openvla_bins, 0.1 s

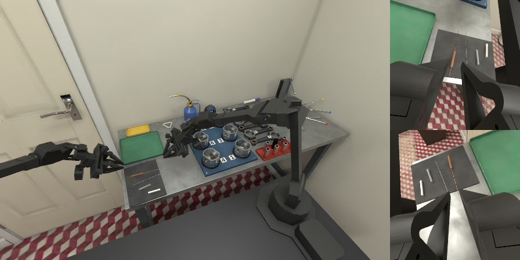R -126 110 794, -65 68 34, -29 -64 71, 15. L -309 148 752, 69 38 62, 32 61 -73, 20. Camera 695, 0 -76 -65

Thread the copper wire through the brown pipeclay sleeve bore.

done
